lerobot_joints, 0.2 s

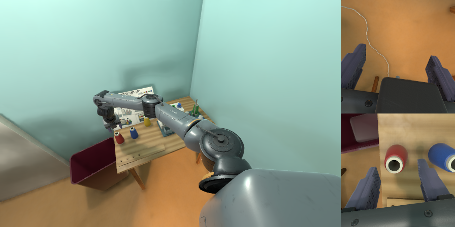R joints 76 50 -74 45 -79 -18 -46, 593 -565 160, 12 -15 -98, -79 -61 -1, 58. L joints 15 -10 -27 81 -11 -99 39, 464 -7 9, 0 0 -100, 0 -100 0, 94. Torso joints 416. Base. Head -86 44. Camera 166 -82 803, 5 -72 -69, -100 -7 0
{"right_j1.pos": 76.1, "right_j2.pos": 50.0, "right_j3.pos": -73.9, "right_j4.pos": 45.0, "right_j5.pos": -79.0, "right_j6.pos": -17.6, "right_j7.pos": -46.0, "right_grip.pos": 61, "left_j1.pos": 14.9, "left_j2.pos": -9.6, "left_j3.pos": -26.9, "left_j4.pos": 80.9, "left_j5.pos": -10.8, "left_j6.pos": -98.7, "left_j7.pos": 39.0, "left_grip.pos": 100, "t1.pos": 415.6, "forward.pos": 0.0, "left.pos": 0.0, "turn_left.pos": 0.0, "pan.pos": -86.0, "tilt.pos": 43.8}

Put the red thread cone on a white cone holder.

{"right_j1.pos": 76.4, "right_j2.pos": 46.1, "right_j3.pos": -75.0, "right_j4.pos": 38.5, "right_j5.pos": -78.2, "right_j6.pos": -16.8, "right_j7.pos": -47.9, "right_grip.pos": 61, "left_j1.pos": 14.9, "left_j2.pos": -9.6, "left_j3.pos": -26.8, "left_j4.pos": 80.9, "left_j5.pos": -10.8, "left_j6.pos": -98.7, "left_j7.pos": 39.0, "left_grip.pos": 100, "t1.pos": 415.7, "forward.pos": -0.1, "left.pos": 0.0, "turn_left.pos": 0.0, "pan.pos": -86.0, "tilt.pos": 43.8}
